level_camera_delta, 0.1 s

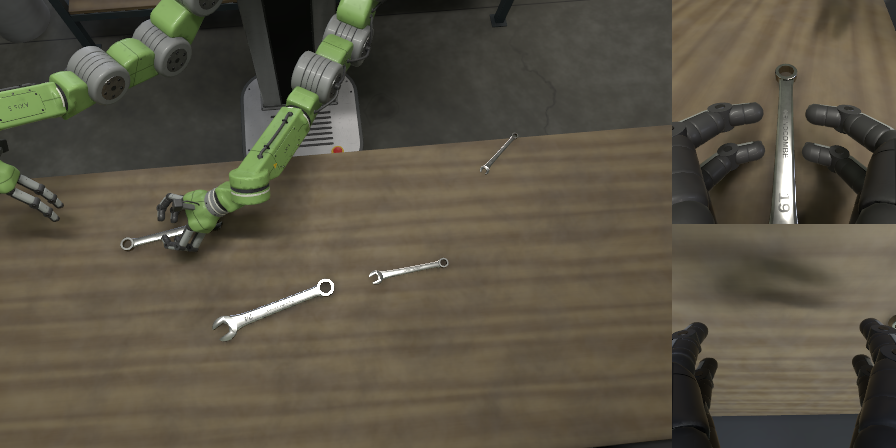R -667 1045 346, 3 94 -34, 100 0 9, 126, tips 18 -74 147, 18 74 147, -18 74 147, -18 -74 147. L -376 1115 329, -82 53 -23, -27 0 96, 32, tips 18 24 131, 18 -24 131, -18 -24 131, -18 24 130. Camera 1153, 0 96 30, 100 -1 0

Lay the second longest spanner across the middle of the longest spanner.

R500500500i500500500m500500500 L496513501500500500499t500500500i500500500m500500500r500500500
